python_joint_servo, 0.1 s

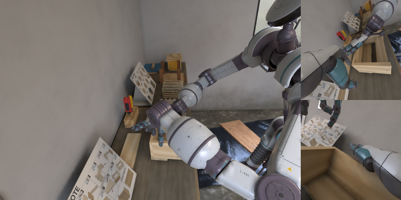R joints 56 38 -70 108 1 -42 72, 703 26 918, 37 33 -87, 85 26 46, 35, tips 72 128 92, 38 178 119, 6 189 126. L joints 59 51 -42 108 79 -73 -18, 648 197 1056, 0 1 -100, -49 87 1, 41, tips 21 -16 153, 22 -101 155, 8 -54 93. Torso joints 544. Base. Camera 536 945 1704, 14 -86 -49, -99 -11 -9
right.servo_j([0.971, 0.661, -1.220, 1.881, 0.016, -0.739, 1.253])
right.gripper.move(0.035)
right.move_thumb(0.072, 0.128, 0.092)
right.move_index(0.038, 0.178, 0.119)
right.move_middle(0.006, 0.189, 0.126)
left.servo_j([1.024, 0.888, -0.728, 1.889, 1.381, -1.276, -0.317])
left.gripper.move(0.041)
left.move_thumb(0.021, -0.016, 0.153)
left.move_index(0.022, -0.101, 0.155)
left.move_middle(0.008, -0.054, 0.093)
torso.move(0.544)
base.move(0.000, 0.000, 0.000)

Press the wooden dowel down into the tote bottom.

right.servo_j([0.959, 0.656, -1.217, 1.868, 0.002, -0.729, 1.256])
right.move_thumb(0.073, 0.128, 0.092)
right.move_middle(0.007, 0.189, 0.126)
left.servo_j([1.025, 0.888, -0.728, 1.888, 1.381, -1.276, -0.318])
left.move_thumb(0.022, -0.016, 0.153)
left.move_middle(0.009, -0.054, 0.093)
